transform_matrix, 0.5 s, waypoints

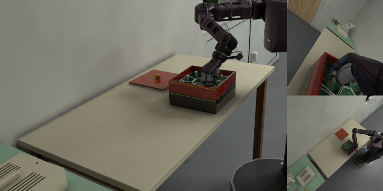R 395 155 108, 7 3 -100, 81 58 8, 5, tips 13 30 105, 20 46 105, 5 48 105, -8 34 50, -18 34 46. Base. Camera 595 1521 673, 6 -92 -40, -100 -3 -8
matrix: -0.582 0.810 0.073 0.395 0.813 0.582 0.032 0.155 -0.017 0.078 -0.997 0.108; gripper: 0.005; thumb: 0.013 0.030 0.105; index: 0.020 0.046 0.105; middle: 0.005 0.048 0.105; ring: -0.008 0.034 0.050; little: -0.018 0.034 0.046
base: 0.000 0.000 0.000

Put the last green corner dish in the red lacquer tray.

matrix: -0.582 0.810 0.073 0.395 0.813 0.582 0.032 0.155 -0.017 0.078 -0.997 0.107; gripper: 0.021; thumb: 0.013 0.023 0.105; index: 0.020 0.056 0.106; middle: 0.005 0.056 0.106; ring: -0.008 0.035 0.051; little: -0.018 0.033 0.047
